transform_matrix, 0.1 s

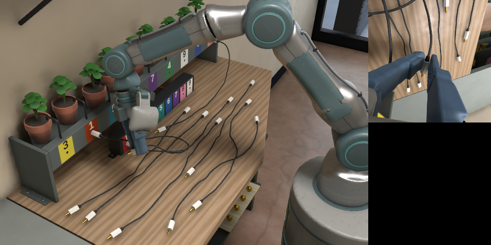R 545 248 124, -27 13 -95, -85 43 30, 12. Base. Camera -8 1009 886, 39 -71 -58, -87 -49 1
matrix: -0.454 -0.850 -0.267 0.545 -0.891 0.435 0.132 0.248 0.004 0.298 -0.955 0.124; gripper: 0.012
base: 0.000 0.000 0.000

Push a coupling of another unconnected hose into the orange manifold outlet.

matrix: -0.673 -0.704 -0.227 0.559 -0.740 0.641 0.205 0.212 0.002 0.306 -0.952 0.154; gripper: 0.000
